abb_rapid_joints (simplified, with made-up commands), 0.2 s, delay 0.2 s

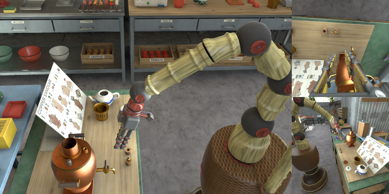R joints -6 -8 44 92 6 34 -13, 604 78 215, 31 9 -95, -26 97 0, 32. Torso joints 151. Camera 458 771 1072, 4 -76 -65, -100 -8 3
MoveAbsJ [-6.1,-7.6,43.7,91.7,5.6,33.9,-13.0], v10, fine, tool0;
g_MoveTo 32.4;
Set_torso [151.3];

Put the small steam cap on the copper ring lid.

MoveAbsJ [0.8,-9.8,51.1,94.7,22.2,29.4,-49.8], v300, fine, tool0;
